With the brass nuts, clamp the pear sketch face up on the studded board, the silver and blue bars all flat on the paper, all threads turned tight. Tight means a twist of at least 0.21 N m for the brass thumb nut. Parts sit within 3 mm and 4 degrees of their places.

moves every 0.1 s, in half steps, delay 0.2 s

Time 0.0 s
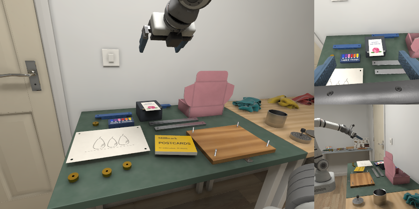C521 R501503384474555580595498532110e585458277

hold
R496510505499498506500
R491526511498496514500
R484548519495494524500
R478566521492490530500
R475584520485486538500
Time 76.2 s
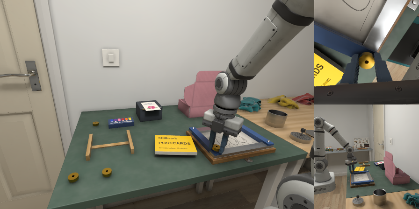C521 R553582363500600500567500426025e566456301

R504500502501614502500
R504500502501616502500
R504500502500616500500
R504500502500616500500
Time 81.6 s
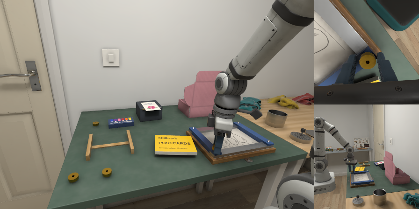C521 R553582363500600500479500402036e566456302

R500498500500388500500
R500498500500388500500
R500500500502386499500
R500500500502390499500
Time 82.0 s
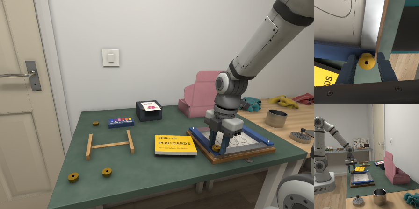C521 R553582363500600500558500418036e566456301

R500500500499410498500
R500500500499438498480
R500500500500486500500
R500500500501532502500
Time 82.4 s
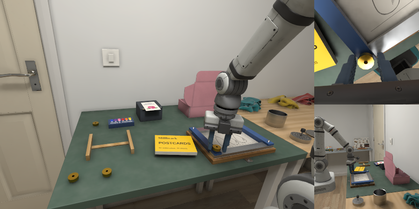C521 R553582363500600500598500481036e566456301

R500500500501574502500
R500500500500600500500
R500500500500612500500
R502500499498614501500
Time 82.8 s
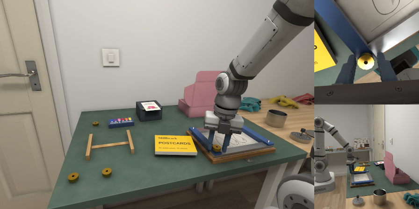C521 R553582363500600500594500466036e566456301

R502500499498614501500
R500498500500614500500
R500498500500614500500
R500498500500614500500
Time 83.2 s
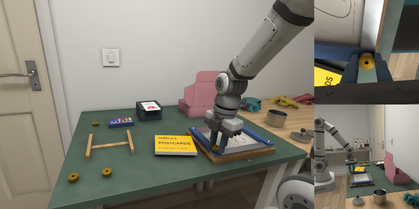C521 R553582363500600500539500408026e566456301

R500498503501614502500
R500498503501614502500
R500498503501614502500
R501498504501614502500
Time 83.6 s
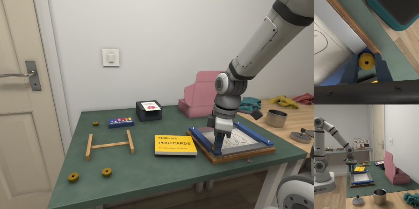C521 R553582363500600500458500409026e566456301

R501498504501614502500
R501498504501614502500
R501498504501614502500
R504498505501614502500
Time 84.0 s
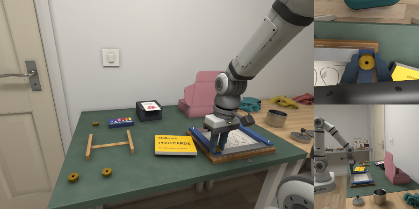C521 R553582363501600500405500470026e566456301

R504498505501612502500
R504498505501614502500
R503498500500614500500
R503498500500614500500
